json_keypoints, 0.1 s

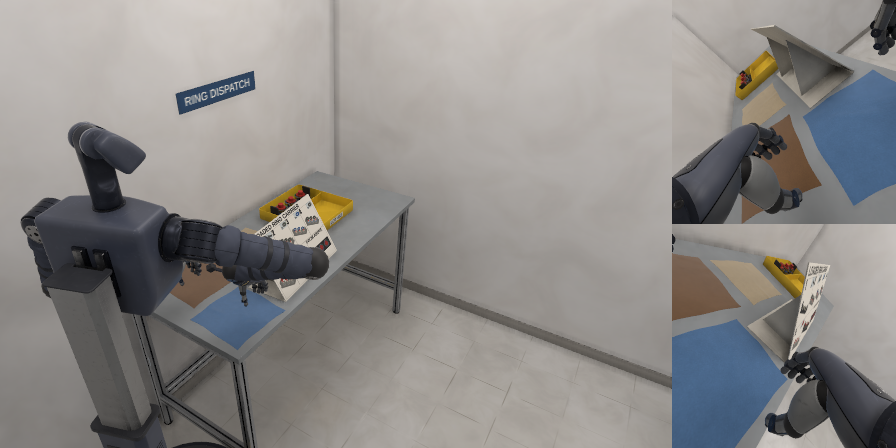R 397 -185 142, 1 0 -100, 99 -11 1, 61, tips 15 10 124, 21 86 126, 4 86 125, -12 86 122, -27 86 109. L 442 82 149, 1 0 -100, -94 34 -1, 60, tips 15 -11 124, 21 -86 125, 4 -87 125, -12 -84 121, -28 -86 109. Base. Camera -835 -792 1246, 84 20 -51, 23 -97 0
{"right": {"points": [396.1, -184.6, 262.1, 356.9, -180.0, 141.6, 437.9, -189.2, 142.5], "thumb": [15.2, 9.7, 124.4], "index": [21.0, 86.0, 125.6], "middle": [4.4, 86.4, 125.1], "ring": [-12.4, 85.7, 121.5], "little": [-27.3, 86.3, 109.4]}, "left": {"points": [441.6, 82.2, 268.6, 404.6, 95.7, 148.4, 479.9, 68.3, 148.8], "thumb": [14.9, -11.0, 124.4], "index": [20.6, -85.8, 125.3], "middle": [4.0, -86.6, 125.1], "ring": [-12.2, -84.5, 121.5], "little": [-27.6, -85.7, 108.9]}, "base": [0.0, 0.0, 0.000]}

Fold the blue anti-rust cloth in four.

{"right": {"points": [393.8, -191.4, 222.9, 363.8, -184.7, 102.5, 426.7, -200.3, 103.4], "thumb": [16.2, 27.7, 122.4], "index": [21.0, 78.0, 125.6], "middle": [4.4, 82.4, 125.1], "ring": [-12.4, 83.9, 121.5], "little": [-27.3, 87.0, 109.3]}, "left": {"points": [457.4, 50.8, 233.5, 426.6, 63.6, 112.8, 491.9, 35.9, 114.1], "thumb": [15.9, -19.0, 124.4], "index": [20.6, -79.8, 125.3], "middle": [4.0, -83.1, 125.1], "ring": [-12.3, -83.7, 121.5]}}
